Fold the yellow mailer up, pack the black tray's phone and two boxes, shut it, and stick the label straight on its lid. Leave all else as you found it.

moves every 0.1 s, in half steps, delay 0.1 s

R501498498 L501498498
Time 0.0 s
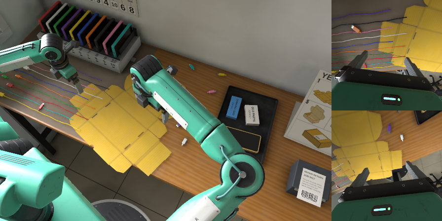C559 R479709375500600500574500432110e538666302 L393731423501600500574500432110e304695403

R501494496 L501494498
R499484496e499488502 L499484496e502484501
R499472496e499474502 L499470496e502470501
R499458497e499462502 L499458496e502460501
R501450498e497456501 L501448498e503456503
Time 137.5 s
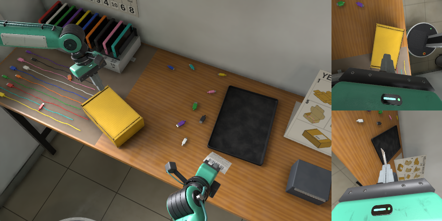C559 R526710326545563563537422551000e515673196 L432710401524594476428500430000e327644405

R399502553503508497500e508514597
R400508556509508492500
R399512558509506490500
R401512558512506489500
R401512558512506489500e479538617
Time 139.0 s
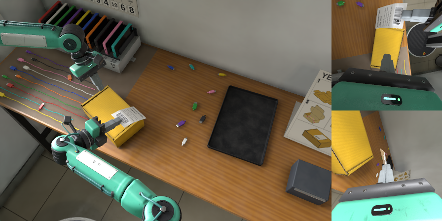C559 R446719374569532565523405523000e487695282 L431710401524594476428500430000e327643405

R433522569
R450520557
R470514534
R490504511
hold
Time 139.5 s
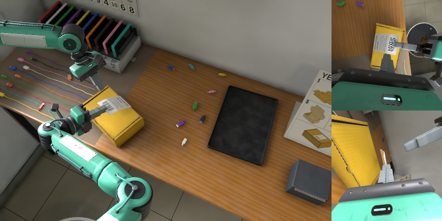C559 R432724388570530565522405521000e468699296 L431710401524594476428500430000e327643405

hold
hold
R499498497
hold
hold
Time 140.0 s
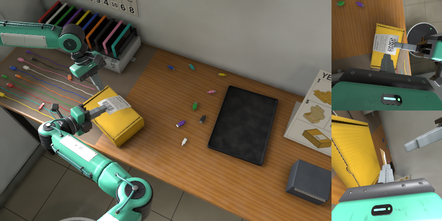C559 R432724388569531565523405521000e468699296 L432710401524594476428500430000e327643405

hold
hold
hold
R504500495
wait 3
R495508490 L512510495506500506500
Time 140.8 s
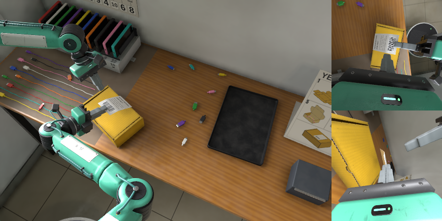C559 R433724388569531565523405521000e469699295 L432710401524594476428500430000e327643405

R490520484 L525522495513500513500
R494526487 L538534493518500516500
R496524492500500500500 L544540493521500519500
R494526492 L542546495523500520500
R491530489e492512499 L537548495519502519500e590496483
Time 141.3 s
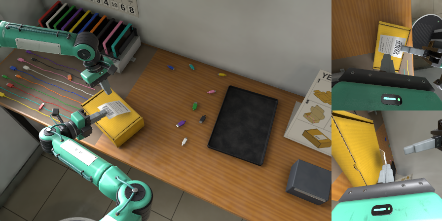C559 R432729386569531565522405521000e468702294 L439717400512598487428500430000e341641404

R489532488 L527552494515500513500
R489530488 L521554494511500510500
R492528491 L511560497508500507500
R496522494 L505562497
R497512495 L501556498e519528500
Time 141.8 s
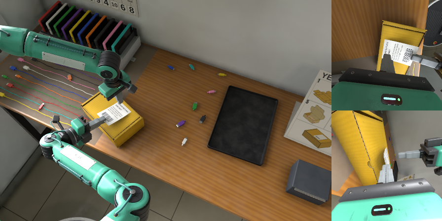C559 R429738384569531565522405521000e466707294 L446732400500600499428499430000e359644401

L501542496
L501528496
L499520497
hold
L499506497
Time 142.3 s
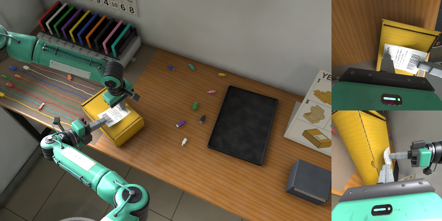C559 R429740384569531565522405521000e465707293 L446743400500600500428500430000e361649401

hold
hold
hold
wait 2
R499494497500500500512
R499490497
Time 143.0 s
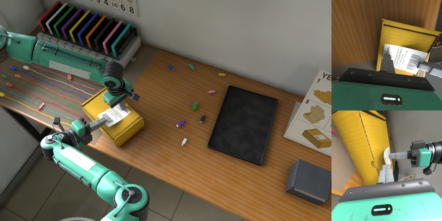C559 R429740384569531565522405521000e465707293 L446743400500600500428500430000e361649401

hold
R501494496
R495494490
R485492482 L497504497
R475488475 L496494494
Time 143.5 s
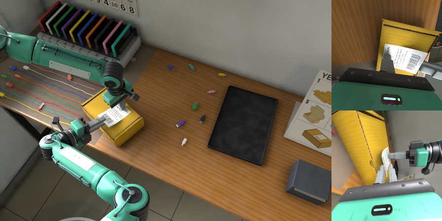C559 R428738383569531565522405521012e466707293 L446743400500600500428500430000e361649401

R473482466500500500505 L491484489
R502474456e524490491 L478486476
R538468447500502500505e552482475 L469494467
R558466443e567482463 L475508473
R561468442500500500505e567484457 L490516486
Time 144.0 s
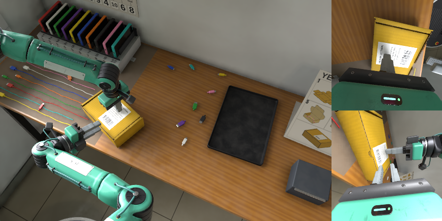C559 R428733374569531565522405521022e470706291 L442741396500600500428500430000e358647402

R558468445e563482455 L497514495
R558468445500500500505e562480451 L499502497
R558468445e558478450 L497494495
R558466443503502499505e557476449 L492484491
R557466443 L478484478
